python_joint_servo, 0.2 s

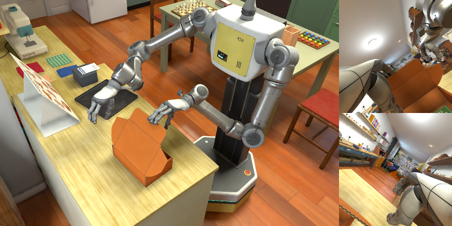R joints 44 42 -45 100 16 -56 57, 783 -178 189, 39 11 -91, 91 12 41, 58, tips 13 13 134, 25 88 135, 7 88 135, -11 44 71. L joints 23 12 -49 115 -46 -70 59, 616 22 206, 74 -1 -67, -67 2 -74, 104, tips 9 10 133, 25 -112 135, 7 -113 136, -12 -114 131. Torso joints 790. Camera 1231 710 1096, -52 -53 -67, -74 68 4
right.servo_j([0.776, 0.730, -0.782, 1.743, 0.276, -0.981, 0.993])
right.gripper.move(0.058)
right.move_thumb(0.013, 0.013, 0.134)
right.move_index(0.025, 0.088, 0.135)
right.move_middle(0.007, 0.088, 0.135)
right.move_ring(-0.011, 0.044, 0.071)
left.servo_j([0.393, 0.207, -0.856, 2.000, -0.800, -1.220, 1.029])
left.gripper.move(0.104)
left.move_thumb(0.009, 0.010, 0.133)
left.move_index(0.025, -0.112, 0.135)
left.move_middle(0.007, -0.113, 0.136)
left.move_ring(-0.012, -0.114, 0.131)
torso.move(0.790)

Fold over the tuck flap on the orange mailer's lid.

right.servo_j([0.760, 0.742, -0.776, 1.773, 0.285, -0.992, 0.999])
right.gripper.move(0.053)
right.move_thumb(0.013, 0.017, 0.134)
right.move_index(0.025, 0.085, 0.135)
right.move_middle(0.007, 0.085, 0.135)
left.servo_j([0.394, 0.205, -0.850, 1.996, -0.799, -1.214, 1.038])
left.move_thumb(0.009, 0.006, 0.134)
left.move_middle(0.007, -0.112, 0.136)
left.move_ring(-0.012, -0.110, 0.131)
